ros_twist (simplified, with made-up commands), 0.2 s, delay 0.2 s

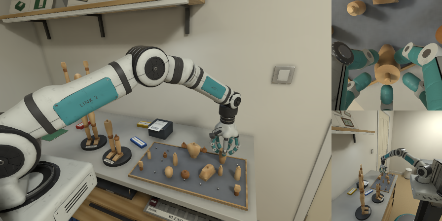R 580 -468 84, 0 0 -100, 100 0 0, 44, tips 0 -29 146, 28 -9 146, 18 24 146, -17 24 147, -28 -9 147. Camera -141 -408 600, 88 26 -41, 26 -96 -4

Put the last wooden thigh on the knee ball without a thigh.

twist: {linear: {x: 0.000, y: 0.004, z: 0.001}, angular: {x: 0.00, y: 0.00, z: 0.00}}
gripper: {position: 0.044}
thumb: {thumb_x: 0.000, thumb_y: 0.000, thumb_z: 0.000}
index: {index_x: 0.000, index_y: 0.000, index_z: 0.000}
middle: {middle_x: 0.000, middle_y: 0.000, middle_z: 0.000}
ring: {ring_x: 0.000, ring_y: 0.000, ring_z: 0.000}
little: {little_x: 0.000, little_y: 0.000, little_z: 0.000}
